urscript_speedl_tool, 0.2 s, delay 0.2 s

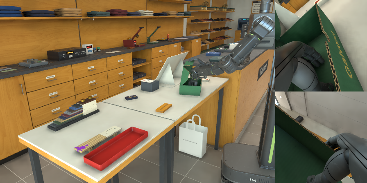R 436 364 1816, -92 37 14, -36 -93 5, 56, tips 13 7 104, 18 75 105, 3 75 105, -11 74 102, -23 73 92. L 452 558 1747, 0 100 1, -6 1 -100, 44, tips 11 -10 104, 18 -66 105, 4 -67 105, -11 -68 102, -23 -70 92. Base. Camera 1372, -1 31 95, 100 3 0

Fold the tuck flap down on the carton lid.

speedl(in_tool([-0.005, -0.043, 0.069, 0.28, 0.00, 0.01]), a=5) # right
rq_move(129) # right
set_thumb([0.000, 0.000, 0.000]) # right
set_index([0.000, -0.007, 0.005]) # right
set_middle([0.000, -0.007, 0.000]) # right
set_ring([0.005, -0.004, -0.001]) # right
set_little([0.000, 0.000, 0.000]) # right
speedl(in_tool([0.000, 0.000, 0.000, 0.00, 0.00, 0.00]), a=5) # left
rq_move(123) # left
set_thumb([0.000, 0.000, 0.000]) # left
set_index([0.000, 0.000, 0.000]) # left
set_middle([0.000, 0.000, 0.000]) # left
set_ring([0.000, 0.000, 0.000]) # left
set_little([0.000, 0.000, 0.000]) # left
set_base([0.000, 0.000, 0.00])
